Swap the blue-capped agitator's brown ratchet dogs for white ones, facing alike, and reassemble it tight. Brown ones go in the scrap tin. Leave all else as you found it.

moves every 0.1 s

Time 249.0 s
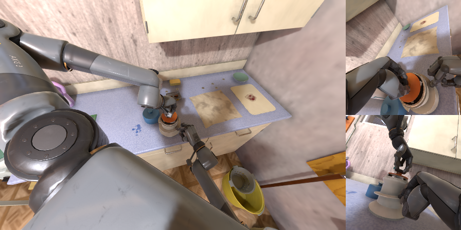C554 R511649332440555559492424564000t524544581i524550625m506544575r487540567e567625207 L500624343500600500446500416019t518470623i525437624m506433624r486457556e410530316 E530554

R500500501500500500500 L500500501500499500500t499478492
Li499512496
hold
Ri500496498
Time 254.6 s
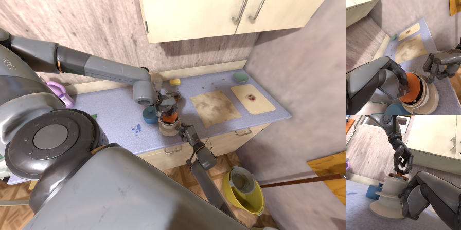C554 R511649332439553559493422563000t524544580i524551625m506544575r487540567e566625207 L500624344500600501424501435020t517470623i525436625m506432624r486457556e407530313 E530554

L501500500499499500500t499502500i500499500m500499500
Lt499502500i500499500m500499500
R501511501 L501500501499499500500t500505500i500496500m500496500r500500501
R505506496i499490495 L500492501t500511500i501489500m500489500r500501505
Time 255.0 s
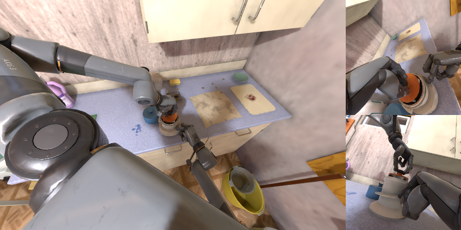C554 R511649332439553559493422563000t524544580i524551625m506544575r487540567e566625207 L500624343500600500425500434025t516473623i525434625m506429625r486457556e407530313 E530554

R512498490 L499482502500499500500t501513500i501487500m500487499r500503506
R520488484498501500500 L493479506500490501500m500493500r500502507
R527478478497503502500i500494497 L484481510500478501500m500499500r500501505
R536473477493507506500i500499500 L476494513500468501500m500503500r500500504
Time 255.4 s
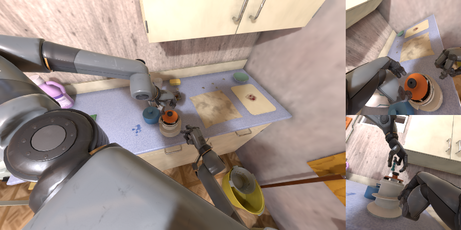C554 R517646326440555559494424565000t523543581i523545623m506544575r487540567e573623198 L498617344500600500433499426048t517484623i526422625m506418624r487460563e403529306 E530554

R543476478490511509500 L469509517500461501500
R544479481488513511500i500502501 L466517521500457500500
R542482484488514511500 L466519523501456501500r500500501
R535486487491511509500 L466519522500456501500
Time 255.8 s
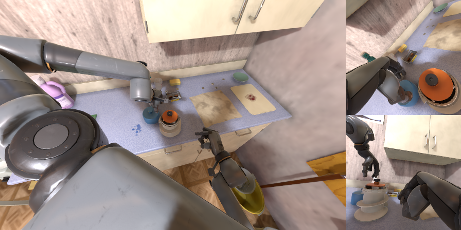C554 R537635316443557560519438576000t524543581i523547624m506544575r487540567e578618183 L483621354500600499494499400048t517486623i526421625m506421624r487460566e405530309 E530554

R525490490494508507500 L466518520500456501500
R514494495496505504500 L467517519500458502500e518503522
L470517518500461502500
L476513516501469501500
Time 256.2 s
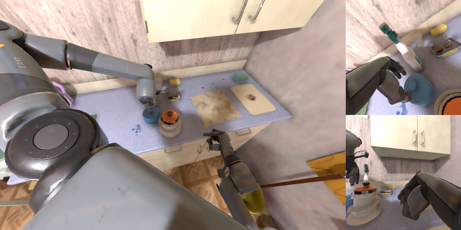C554 R544632314444557560529445578000t524544581i524547624m506544575r487540567e578615179 L469628362500600499554499416048t517486623i526421625m506421624r487460567e411531317 E530554

L483510510500478501500
L491505505500488501500
L497501501
hold
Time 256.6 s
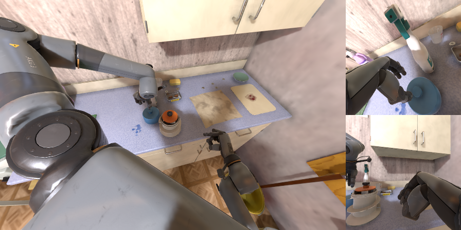C554 R544632314444557561529445578000t524544581i524547624m506544575r487540567e578615178 L464631365500600500570500429048t517486623i526421625m506421624r487460567e413532320 E530554

hold
hold
hold
hold
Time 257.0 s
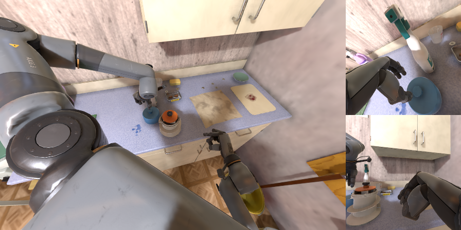C554 R544632314444557561529445578000t524544581i524547624m506544575r487540567e578615179 L464631365500600500570500429048t517486623i526421625m506421624r487460567e413532320 E530554

hold
L500500499
L500500499
hold
hold
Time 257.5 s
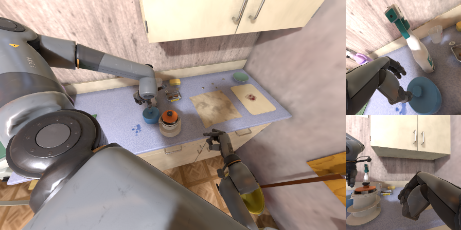C554 R544632314444557561529445578000t524544581i524547624m506544575r487540567e578615179 L464631365500600500570500428048t517486623i526421625m506421624r487460567e413532320 E530554

L509506498
L516513497
L514518498
L508518499
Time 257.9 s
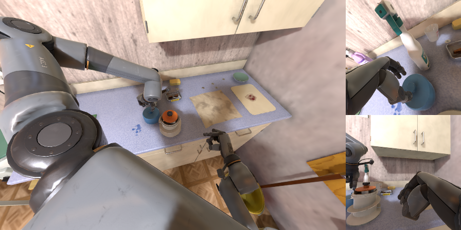C554 R544632314444557561529445578000t524544581i524547624m506544575r487540567e578615179 L468635364500600500570500428048t517486623i526421625m506421624r487460567e418535325 E530554

L503518499
L500516500
L499510499
hold
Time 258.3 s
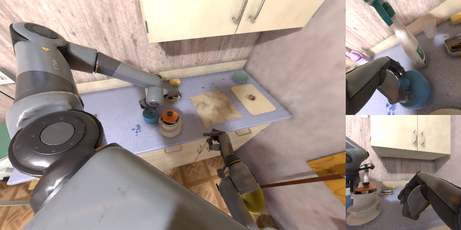C554 R544632314444557561529445578000t524544581i524547624m506544575r487540567e578615179 L470642363500600500570500429048t517486623i526421625m506421624r487460567e421538328 E530554

hold
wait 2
Lt500497500i500503500m500502500
Lt500495500i500505500m500504500
Lm500504500
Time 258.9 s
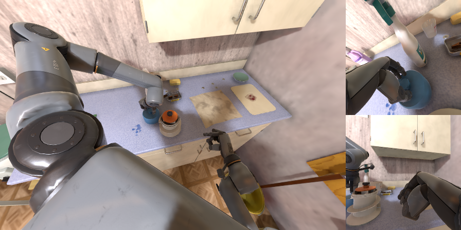C554 R544632314444557561529445578000t524544581i524547624m506544575r487540567e578615179 L469642363500600500570500428044t517484623i526423625m506422624r487460567e421538327 E530554

Lt500496500i500505500m500504500
Lt500497500i500505500m500504500
Lt500497500i500505500m500504500
Lt500497500i500505500m500504500
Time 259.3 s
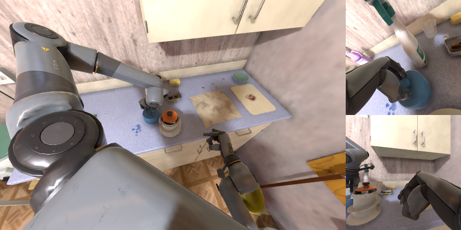C554 R544632314444557561529445578000t524544581i524547624m506544575r487540567e578615179 L469642363500600500570500428035t517479623i526429625m506427624r487460567e421538328 E530554

Lt500497500i500505500m500504500
Lt500497500i500505500m500504500
Lt500497500i500505500m500504500
Lt500497500i500505500m500504500
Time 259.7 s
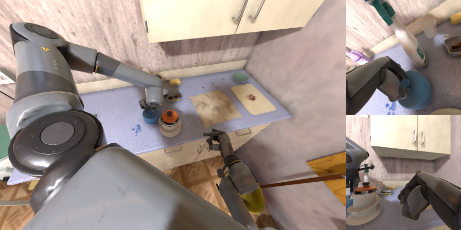C554 R544632314444557561529445578000t524544581i524547624m506544575r487540567e578615179 L469642363500600500570500428026t517476623i525435625m506433624r487460567e421538328 E530554

Lt500496500i500501500m500504500
Lt500501500m500504500
Lm500504500
Lt500495499i500504499m500501500
Lt501484497i499508498m500504498r500500498
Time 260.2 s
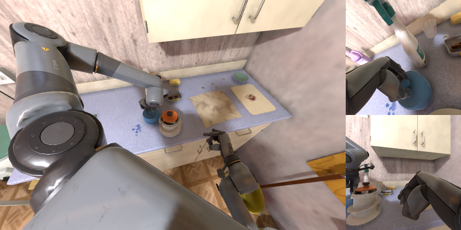C554 R544632314444557561529445578000t524544581i524547624m506544575r487540567e578615179 L469642363500600500570500428024t517477623i525436625m506437625r487460567e421538328 E530554

L500498500t501482496i499508498m500504498r500500497
L501488500t502482495i499509497m500506497
L501476501t502482495i499510497m500508497r500500497
L500467500500502499500t502482495i499512496m500509496r500500497
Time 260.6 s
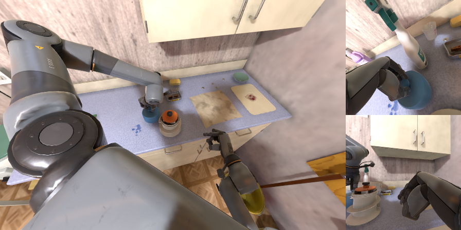C554 R544632314444557561529445578000t524544581i524547624m506544575r487540567e578615178 L470637364500600500570500428021t517473623i525437625m506436624r487460563e419536325 E530554

L501460499500504500500t502480494i499513496m500510496
L503449498500508500500t503478493i499514495m500511495r500500497
L506442496500512500500t503475492i499515495m500512495
L517445489500514500500r500500497
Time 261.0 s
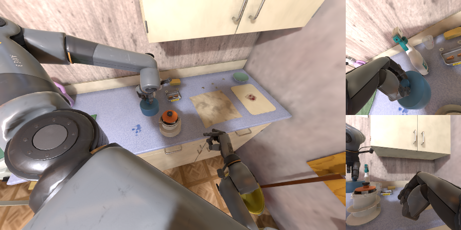C554 R544632314444557561529445578000t524544581i524547624m506544575r487540567e578615178 L471616363500600500561500421020t517473623i525437625m506437624r487460560e410529315 E530554

L529453480500515500500r500499498
L540468474500515500500r500499498
L544482472499513500500e520491517
L536492476499509500500e522491518
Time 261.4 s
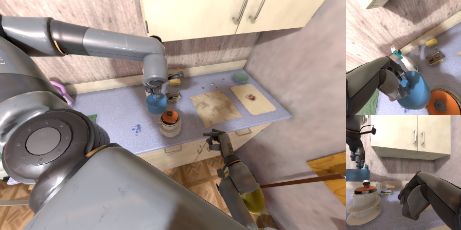C554 R544632314444557561529445578000t524544581i524547624m506544575r487540567e578616179 L486601352500600500543500410020t516474623i525438625m506437624r487459558e413526317 E530554

L525495484500506500500t504474491r500499499
L512498491
hold
hold
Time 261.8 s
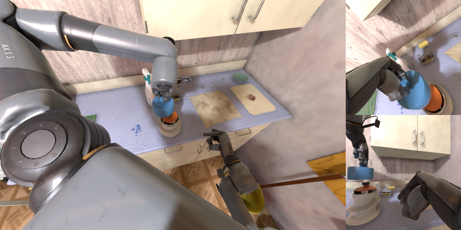C554 R544632314444557561529445578000t524544581i524547624m506544575r487540567e578616179 L493600347500600500538500407020t517473623i525438625m506437624r487458557e417524320 E530554

hold
hold
hold
L509502496
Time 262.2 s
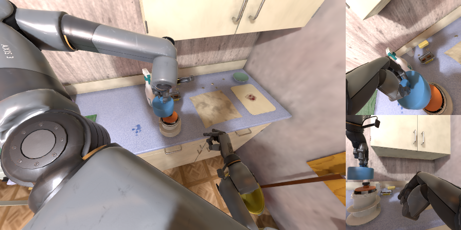C554 R544632314444557561529445578000t524544581i524547624m506544575r487540567e578616179 L493600348500600500538500407020t517473623i525438625m506437624r487458557e417524320 E530554

L517504493
L519509493
L517514494
L510518496
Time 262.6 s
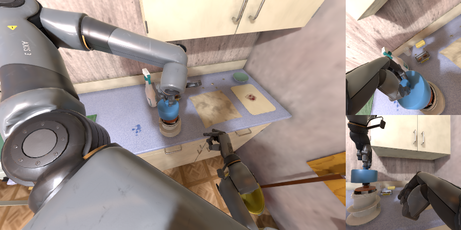C554 R544632314444557561529445578000t524544581i524547624m506544575r487540567e578616179 L500604345500600500538500407020t517473623i525438625m506437624r487458557e426525327 E530554

L503520498
L500519499
L499516500
L500509500
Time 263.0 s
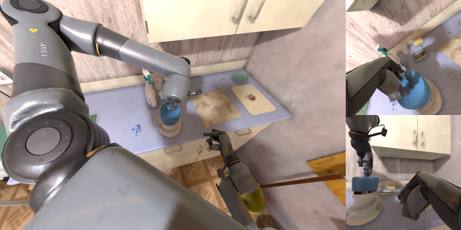C554 R544632314444557561529445578000t524544581i524547624m506544575r487540567e578616179 L501612344500600500538500407020t517473623i525438625m506437624r487458557e430528330 E530554

hold
hold
hold
hold
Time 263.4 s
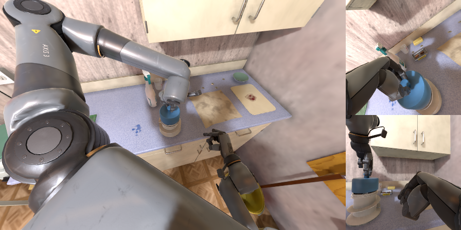C554 R544632314444557561529445578000t524544581i524547624m506544575r487540567e578615179 L501613344500600500538500407020t517473623i525438625m506437624r487458557e430528330 E530554

hold
L500501500
L500503500
L500504499
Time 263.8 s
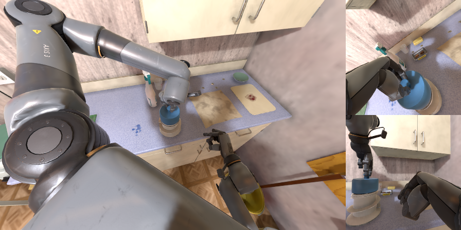C554 R544632314444557561529445578000t524544581i524547624m506544575r487540567e578615179 L501614344500600500538500407020t517473623i525438625m506437624r487458557e430528330 E530554

L500504499
L499505500
L499505500
L500505500
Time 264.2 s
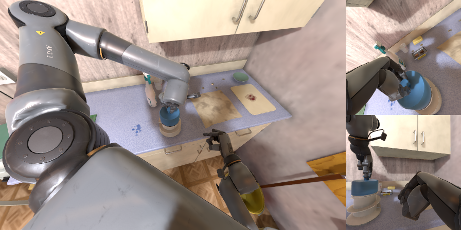C554 R544632314444557561529445578000t524544581i524547624m506544575r487540567e578615179 L501615344500600500538500407020t517473623i525437625m506437624r487458557e430529331 E530554

L500505500
L500505500
L500500501
hold
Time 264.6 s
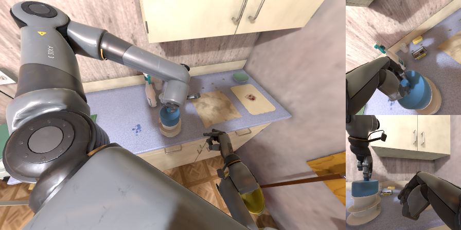C554 R544632314444557561529445578000t524544581i524547624m506544575r487540567e578615179 L501616344500600500538500407020t517473623i525438625m506437624r487458557e431529331 E530554

hold
hold
hold
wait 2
L500502501
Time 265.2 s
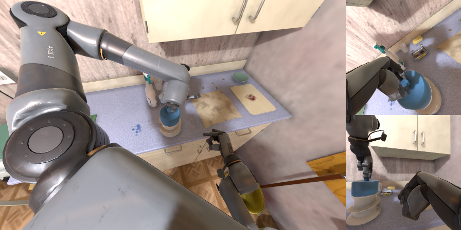C554 R544632314444557561529445578000t524544581i524547624m506544575r487540567e578616179 L501616344500600500538500407020t517473623i525438625m506437624r487458557e431529331 E530554

L500505500
L500507500
L500509501
L500511501
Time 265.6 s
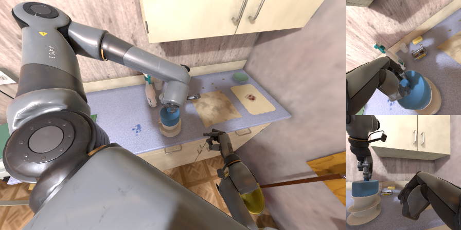C554 R544632314444557561529444578000t524544581i524547624m506544575r487540567e578616179 L501617345500600501538501407020t517474623i525438625m506437624r487458557e431530332 E530554

L500513501
L500514501
L500516501
L501501503500500500500
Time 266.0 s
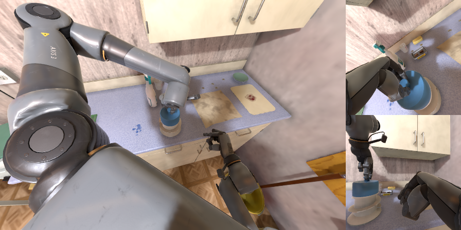C554 R544632314444557561529444578000t524544581i524547624m506544575r487540567e578616180 L501617345501600501538501407020t517474623i525438624m506437623r487458557e432530333 E530554

L500501502499500501500
hold
hold
hold
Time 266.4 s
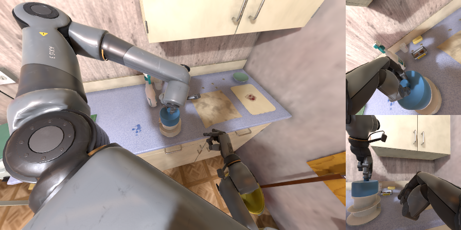C554 R544632314444557561529445578000t524544581i524547624m506544575r487540567e578616179 L501617345500600500538500407020t517474623i525438624m506437623r487458557e431530332 E530554

L501503502
hold
L500502501
L500500501
L501499501
L501497501
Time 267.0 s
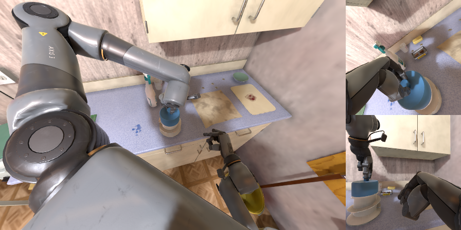C554 R544632314444557561529445578000t524544581i524547624m506544575r487540567e578616179 L501616344500600500538500407020t517474623i525438624m506437624r487458557e431530331 E530554

hold
L500497500
hold
hold
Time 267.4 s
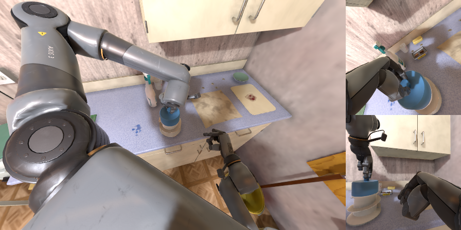C554 R544632314444557561529445578000t524544581i524547624m506544575r487540567e578615178 L501616344500600500538500407020t517474623i525438625m506437624r487458557e431530331 E530554

hold
hold
L500500499
L500501499
